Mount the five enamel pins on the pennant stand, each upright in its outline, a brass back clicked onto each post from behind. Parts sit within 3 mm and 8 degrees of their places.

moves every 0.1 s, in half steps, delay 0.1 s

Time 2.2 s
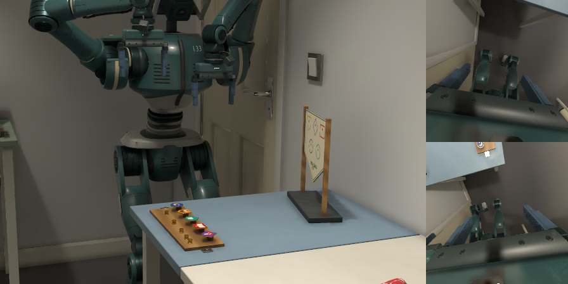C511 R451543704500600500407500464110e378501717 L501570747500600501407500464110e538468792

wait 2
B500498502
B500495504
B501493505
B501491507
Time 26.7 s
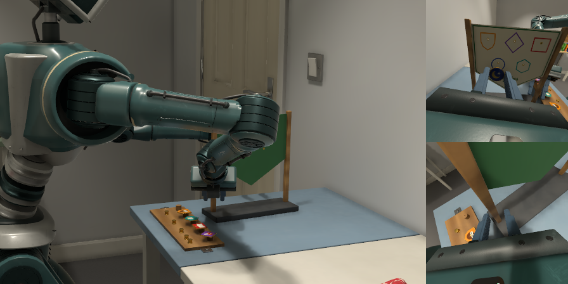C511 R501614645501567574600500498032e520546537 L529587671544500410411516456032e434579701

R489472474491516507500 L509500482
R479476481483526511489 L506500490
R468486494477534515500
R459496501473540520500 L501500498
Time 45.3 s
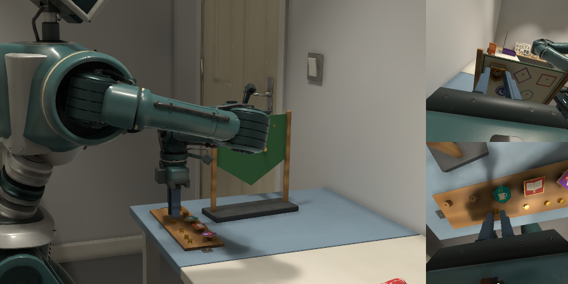C511 R477623626500600501536501407016e517557563 L539572667543500410410500457029e443571697

R501518498 L505502487e504498500
R500510500501500498484 L505500487e502496501
L505498491
R500502500 L504500491
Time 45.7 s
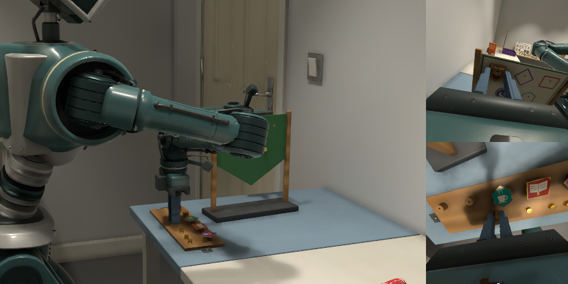C511 R477626626501600501536501407010e517559563 L540572665543500410410500457029e443571697

L503500493
L501500496
R502494501501500503500
R504482501504502506500
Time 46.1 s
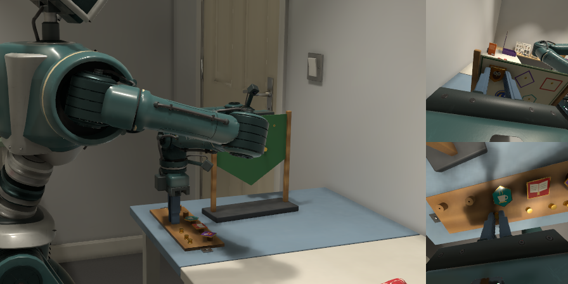C511 R477626626500600501536501407010e517558562 L541572664543500410410500457029e444571697

R514460503512506513500
R528442505519510522500
R550432511526516532500
R565428515530520538500
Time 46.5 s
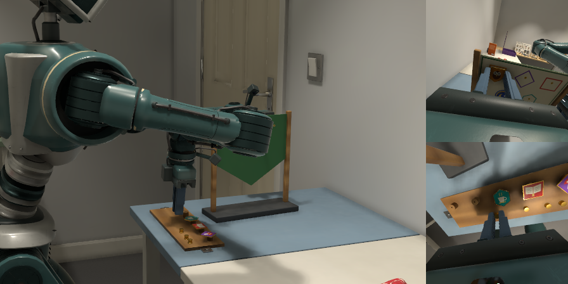C511 R481616627488598513529516406010e519555548 L541572664543500410410500457029e444571697

R575430516533520541500
R581434518536520540500
R586438521534520539500
R589440524534520539500
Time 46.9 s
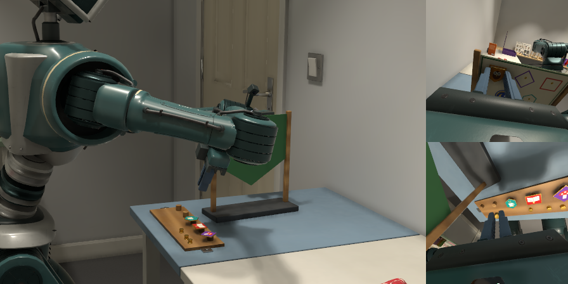C511 R498600631464584540506545411010e518556532 L541572664543500410410500457029e444571697

R589440526536520540500
R590442528534520539500
R589442535534520539500
R589442541534520539500
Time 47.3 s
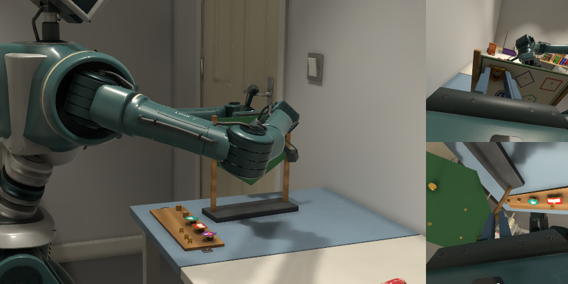C511 R519587637450557566477564427010e516562532 L541572663543500410410500457029e444571697

R586444549534522539500
R581448557534522539500e501522565
R568456567532520538500e498520577
R552464572529518535500e493520579
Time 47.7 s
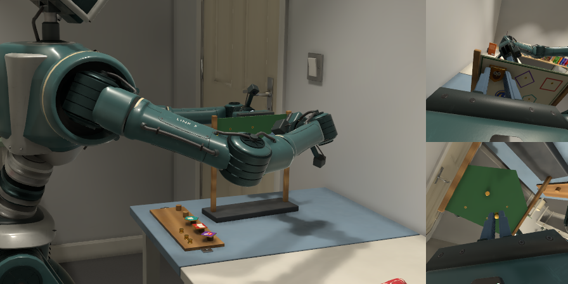C511 R537574648450521584447569451010e516567546 L541572663543500410410500457029e444571697

R531478559522514526500
R514486542513510516500
R504494523506504507500
hold
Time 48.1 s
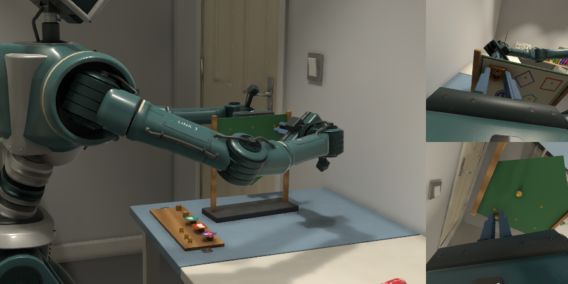C511 R544569659456500590432565466010e515570556 L541572664543500410410500457029e444571697

R499500502500500500500
hold
R498500499
hold
